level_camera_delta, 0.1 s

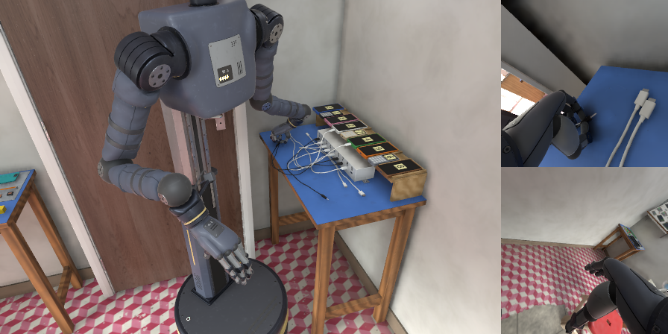R -88 621 547, 0 100 0, 88 0 -48, 96, tips 15 -12 123, 21 106 124, 4 106 125, -13 107 122, -28 104 102. L 101 835 1497, -7 100 1, 98 7 -20, 0, tips 18 -37 105, 19 -55 107, 7 -44 66, -10 -41 58, -21 -40 53. Base. Camera 830, -3 54 84, 100 5 0

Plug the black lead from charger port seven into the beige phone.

R500500500t500500500i500500500m500500500r500500500l500500500 L502484499500502500500t502486492i503513492m500500498r500499499l500500499 B500500500
